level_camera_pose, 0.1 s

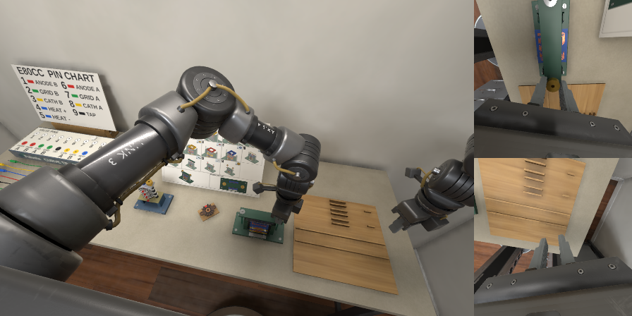R 443 546 239, 0 100 0, 98 0 22, 22. L 139 618 305, 0 100 0, 45 0 89, 25. Base. Camera 736, 0 74 67, 100 0 0
R611636310500600500598500522022 L535654326500600500545500589025 B500500500

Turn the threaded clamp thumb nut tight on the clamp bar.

L535655326500600500587500549010
